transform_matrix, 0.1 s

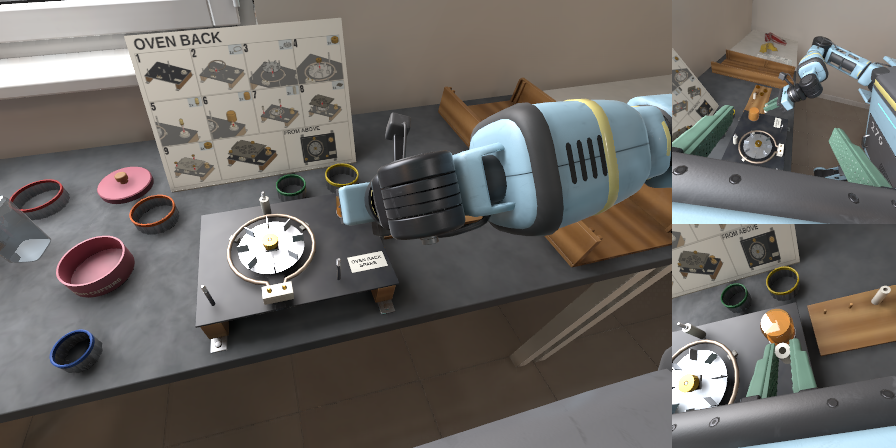R 536 -153 927, 70 -1 -71, -2 -100 -1, 15. L 499 209 1220, 0 -95 -33, -100 0 0, 110. Base. Head -14 49. Camera 198 -19 1284, 64 -16 -75, -25 -97 0
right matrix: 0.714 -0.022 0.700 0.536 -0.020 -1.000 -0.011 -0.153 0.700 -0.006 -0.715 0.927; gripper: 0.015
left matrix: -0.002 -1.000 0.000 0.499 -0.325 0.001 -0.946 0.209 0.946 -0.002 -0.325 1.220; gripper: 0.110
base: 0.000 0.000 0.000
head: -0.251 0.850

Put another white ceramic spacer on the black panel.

right matrix: 0.716 -0.022 0.698 0.508 -0.014 -1.000 -0.017 -0.111 0.698 0.003 -0.716 0.937; gripper: 0.000
left matrix: -0.002 -1.000 0.000 0.499 -0.325 0.000 -0.946 0.209 0.946 -0.002 -0.325 1.220
